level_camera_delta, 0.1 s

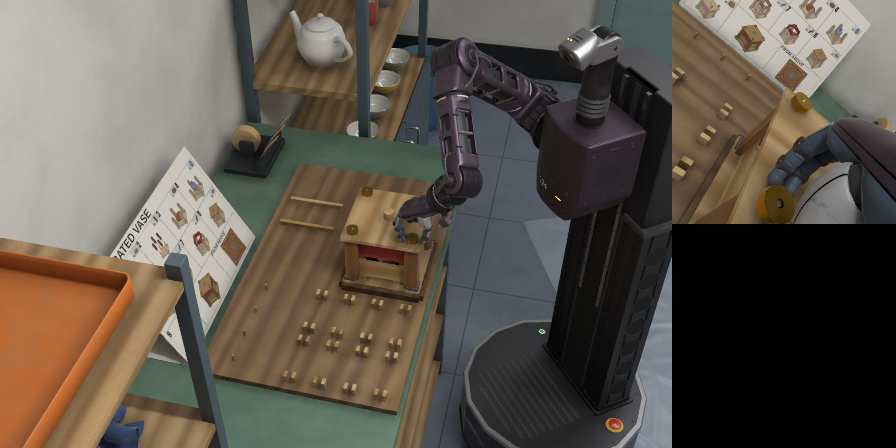R 116 1278 1371, -1 100 0, -92 -1 40, 27, tips 12 18 104, 20 58 105, 6 58 105, -8 35 47, -18 35 43. Base. Camera 1468, -3 67 74, 100 4 0

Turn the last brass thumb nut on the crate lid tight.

R500501500500452500507t500497500i500505500m500504500r500499505l500499502 B500500500
